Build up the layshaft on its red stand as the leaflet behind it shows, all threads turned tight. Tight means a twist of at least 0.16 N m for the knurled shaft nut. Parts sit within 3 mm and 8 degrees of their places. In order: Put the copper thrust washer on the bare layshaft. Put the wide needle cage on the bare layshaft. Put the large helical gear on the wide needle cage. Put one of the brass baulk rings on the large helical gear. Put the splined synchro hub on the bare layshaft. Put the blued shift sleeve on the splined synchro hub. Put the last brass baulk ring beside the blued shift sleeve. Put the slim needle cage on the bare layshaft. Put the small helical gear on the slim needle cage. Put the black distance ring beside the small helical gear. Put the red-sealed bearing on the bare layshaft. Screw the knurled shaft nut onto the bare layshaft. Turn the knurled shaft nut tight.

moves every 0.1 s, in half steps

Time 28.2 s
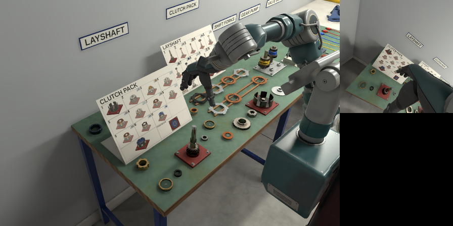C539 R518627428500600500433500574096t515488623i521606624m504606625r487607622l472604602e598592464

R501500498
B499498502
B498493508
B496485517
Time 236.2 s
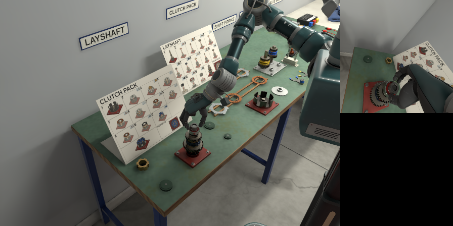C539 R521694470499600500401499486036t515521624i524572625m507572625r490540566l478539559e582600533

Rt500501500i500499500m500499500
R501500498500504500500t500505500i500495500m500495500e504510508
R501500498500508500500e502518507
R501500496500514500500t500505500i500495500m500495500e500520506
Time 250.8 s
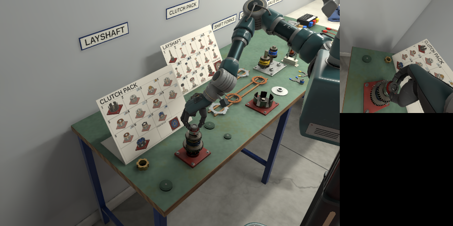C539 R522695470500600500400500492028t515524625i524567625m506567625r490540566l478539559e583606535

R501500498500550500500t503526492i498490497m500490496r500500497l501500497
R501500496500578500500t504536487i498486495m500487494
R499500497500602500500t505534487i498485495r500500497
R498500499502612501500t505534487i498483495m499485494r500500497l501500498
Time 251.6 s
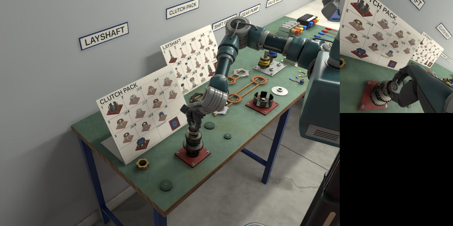C539 R522695470500600500471500596024t513527624i524566625m506565625r490540560l479539554e563618515

R502500501500614500500t505521493i499491497m500492497r500501497l500501498
R502500501500614500500t504520494i498492497m500493497l500501498
R502500501501614498500t504517495i498493498m500494498
R502500501501614498500t504518495r499501499l500501499
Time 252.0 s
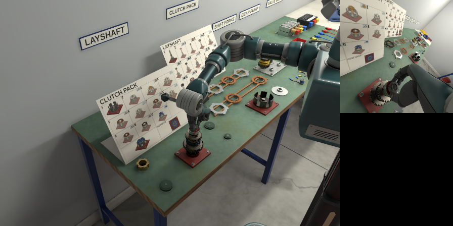C539 R522695470500600499551501586025t514526624i524566625m506566625r491541557l478541552e559627508

R502500501501614498500t504523493i498490497m500491497e485442476
R504500501500614500500t504525492i498488497m500490496r499502499e489426488
R502496501502616501500t503526491i498488496
R504498501500616500500t505525492
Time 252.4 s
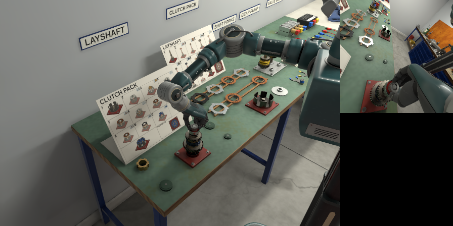C539 R522695470500600501598500521024t514527624i523567625m506565625r490543556l478541551e558621507

R504498501500616500500
R504498501500614500500
R504498499498614499500
R504498499497614501500
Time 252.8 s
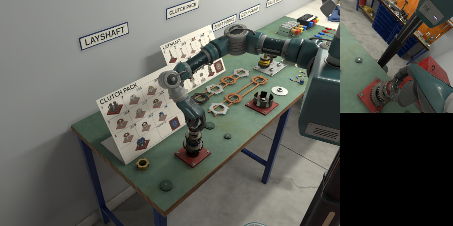C539 R521695470500600501582500442024t514526624i523566625m506565625r490543556l478541551e566624520

R504498499499616502500
R503496499500616500500
R503498499498614499500
R503498497498606499500
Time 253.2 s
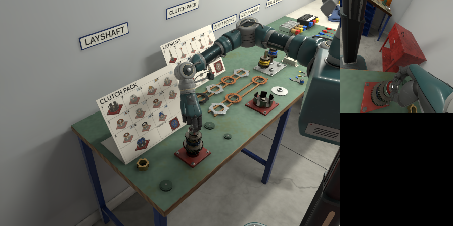C539 R522695470500600501513501401024t513527624i523566625m506566625r490543556l478541551e581623535

R501498496500600500500
R501498496499574502500
hold
R501498496499508502500
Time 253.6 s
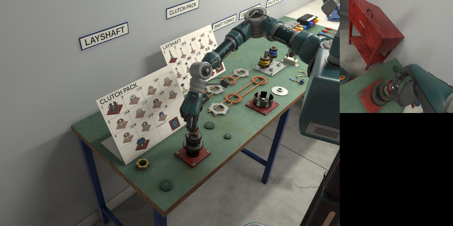C539 R522695470500600500463500407024t513527624i523567625m506566625r490543556l478541551e588616540

R501498496500502500500
hold
Rt506523493i499488497
Rt503511498i499494499m500495499
R502496494499498502500t500499500i499500500m500500501
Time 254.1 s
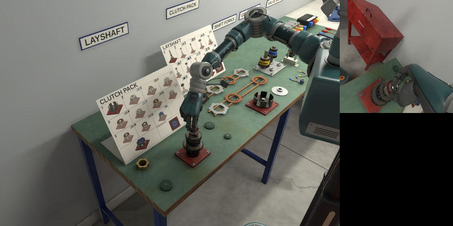C539 R521695470500600500462500408024t514527624i524567625m506566625r490543556l478541551e588615540

R504498495499492502500i500501500m500501500
R503498497500486500500t500499500i500502500m500502500
R501498498500468500500t501499500i500503500m500502499
R501498498500444500500t501498500i500504500m500503500
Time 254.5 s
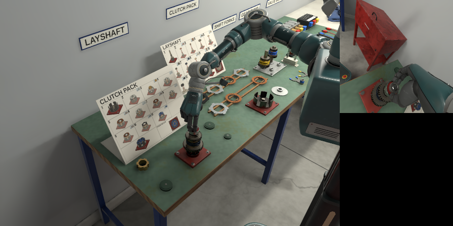C539 R522695470500600500474500404030t513524625i523569625m506569625r490543556l478541551e587618539

R501500498499420502500t501496500m500504500r500499502l500499503
R501500496499402502500t501497500r500498506
R501500496500392500500r500499504l501498506
R501500496502390501500t501500500
